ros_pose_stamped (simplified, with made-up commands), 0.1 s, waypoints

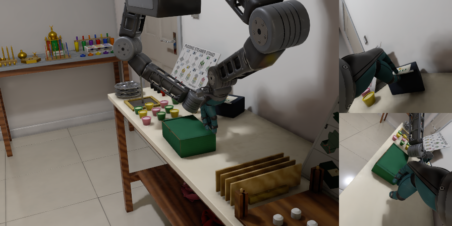R 87 -153 928, 6 -11 -99, 9 99 -10, 28, tips 15 25 125, 21 68 126, 4 68 125, -12 69 122. L 328 200 884, 66 30 -69, -47 -55 -69, 0, tips 15 -36 124, 16 -57 126, 6 -44 74, -10 -40 66. Base. Camera -488 -1181 1427, 35 87 -35, 92 -40 -5
right_pose: {position: {x: 0.0865, y: -0.1526, z: 0.9284}, orientation: {x: 0.042, y: 0.997, z: -0.053, w: 0.033}}
right_gripper: {position: 0.0281}
right_thumb: {thumb_x: 0.0149, thumb_y: 0.0253, thumb_z: 0.1246}
right_index: {index_x: 0.0211, index_y: 0.0684, index_z: 0.1256}
right_middle: {middle_x: 0.0040, middle_y: 0.0684, middle_z: 0.1250}
right_ring: {ring_x: -0.0124, ring_y: 0.0693, ring_z: 0.1216}
left_pose: {position: {x: 0.3278, y: 0.2005, z: 0.8838}, orientation: {x: -0.841, y: 0.371, z: -0.260, w: 0.294}}
left_gripper: {position: 0.0000}
left_thumb: {thumb_x: 0.0151, thumb_y: -0.0363, thumb_z: 0.1245}
left_index: {index_x: 0.0162, index_y: -0.0571, index_z: 0.1258}
left_middle: {middle_x: 0.0063, middle_y: -0.0437, middle_z: 0.0740}
left_ring: {ring_x: -0.0102, ring_y: -0.0402, ring_z: 0.0659}
base: {forward: 0.0000, left: 0.0000, turn_left: 0.000}

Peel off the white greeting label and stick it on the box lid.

right_gripper: {position: 0.0274}
right_thumb: {thumb_x: 0.0149, thumb_y: 0.0254, thumb_z: 0.1246}
right_index: {index_x: 0.0210, index_y: 0.0678, index_z: 0.1258}
right_middle: {middle_x: 0.0040, middle_y: 0.0687, middle_z: 0.1247}
right_ring: {ring_x: -0.0124, ring_y: 0.0693, ring_z: 0.1217}
left_pose: {position: {x: 0.3279, y: 0.2004, z: 0.8838}, orientation: {x: -0.841, y: 0.371, z: -0.260, w: 0.294}}
left_thumb: {thumb_x: 0.0151, thumb_y: -0.0412, thumb_z: 0.1245}
left_index: {index_x: 0.0160, index_y: -0.0531, index_z: 0.1257}
left_middle: {middle_x: 0.0063, middle_y: -0.0437, middle_z: 0.0741}
left_ring: {ring_x: -0.0102, ring_y: -0.0402, ring_z: 0.0660}
base: {forward: -0.0002, left: 0.0002, turn_left: -0.001}
